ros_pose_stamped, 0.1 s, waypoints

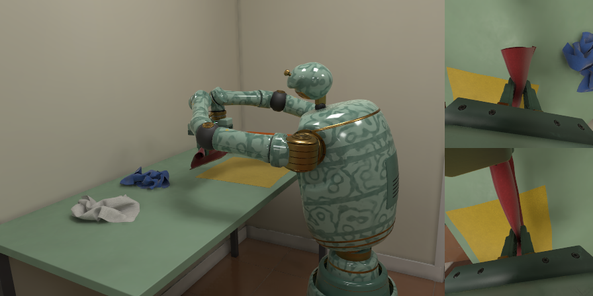R 596 -76 141, -1 -2 -100, 100 0 -1, 9. L 598 55 141, -1 0 -100, 100 0 -1, 19. Base. Camera -304 1350 548, 51 -82 -24, -85 -52 -5
right_pose: {position: {x: 0.5961, y: -0.0760, z: 0.1407}, orientation: {x: 0.707, y: 0.707, z: -0.009, w: 0.002}}
right_gripper: {position: 0.0093}
left_pose: {position: {x: 0.5976, y: 0.0554, z: 0.1415}, orientation: {x: -0.706, y: -0.708, z: 0.004, w: 0.003}}
left_gripper: {position: 0.0191}
base: {forward: 0.0000, left: 0.0000, turn_left: 0.000}

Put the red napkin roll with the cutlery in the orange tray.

right_pose: {position: {x: 0.5956, y: -0.0759, z: 0.1411}, orientation: {x: 0.707, y: 0.707, z: -0.008, w: 0.004}}
right_gripper: {position: 0.0075}
left_pose: {position: {x: 0.5972, y: 0.0555, z: 0.1417}, orientation: {x: -0.706, y: -0.708, z: 0.001, w: 0.006}}
left_gripper: {position: 0.0160}
base: {forward: 0.0004, left: -0.0039, turn_left: 0.000}
